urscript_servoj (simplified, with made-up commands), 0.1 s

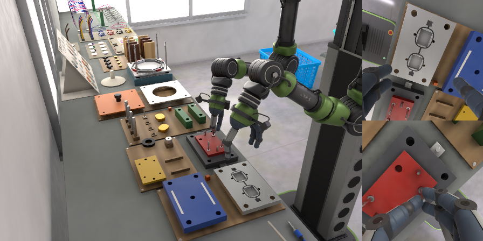R joints -16 -10 118 16 -76 146, 427 -103 69, 0 -11 -99, -65 -76 8, 0, tips 0 -7 145, 12 8 147, -12 5 145. L joints -13 -2 127 -18 -89 -157, 468 164 166, -1 0 -100, 97 26 -1, 88, tips 0 53 146, 12 -52 147, -12 -52 147. Torso joints 686. Base. Camera 884 830 737, -28 -81 -52, -94 34 -3
right: servoj([-0.2860, -0.1669, 2.0550, 0.2841, -1.3314, 2.5438])
right: rq_move(255)
right: set_thumb([0.000, -0.007, 0.145])
right: set_index([0.012, 0.008, 0.147])
right: set_middle([-0.012, 0.005, 0.145])
left: servoj([-0.2311, -0.0339, 2.2111, -0.3099, -1.5483, -2.7425])
left: rq_move(77)
left: set_thumb([0.000, 0.053, 0.146])
left: set_index([0.012, -0.052, 0.147])
left: set_middle([-0.012, -0.052, 0.147])
set_torso([0.686])
set_base([0.000, 0.000, 0.0000])

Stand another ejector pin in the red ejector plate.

right: servoj([-0.2855, -0.1700, 2.0474, 0.2870, -1.3198, 2.5398])
right: set_thumb([0.000, -0.003, 0.143])
right: set_index([0.012, 0.003, 0.145])
left: rq_move(78)
set_base([0.000, 0.000, -0.0001])
